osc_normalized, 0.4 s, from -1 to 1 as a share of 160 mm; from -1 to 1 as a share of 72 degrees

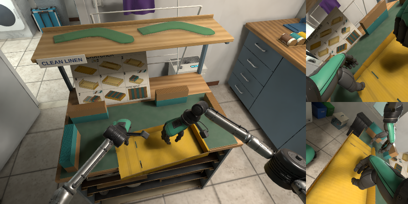R 568 -14 920, 1 -4 -100, 0 100 -4, 20, tips 15 29 125, 21 64 125, 4 65 126, -12 65 121, -27 67 109. L 622 190 943, 6 0 -100, -98 19 -6, 60, tips 15 -9 124, 21 -85 125, 4 -85 125, -12 -85 122, -27 -83 111. Base. Camera 183 163 1643, 66 -14 -74, -20 -98 1

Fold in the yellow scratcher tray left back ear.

[0.002, 0.007, -0.181, 0.000, 0.000, 0.000, 0.58, 0.000, 0.000, 0.000, 0.000, 0.000, 0.000, 0.000, 0.000, 0.000, 0.000, 0.000, 0.000, 0.000, 0.000, 0.000, 0.052, 0.174, -0.194, 0.002, -0.008, 0.127, -0.26, 0.000, 0.000, 0.000, 0.000, 0.000, 0.000, 0.000, 0.000, 0.000, 0.000, 0.000, 0.000, 0.000, 0.000, 0.000, 0.000, 0.000, 0.000]
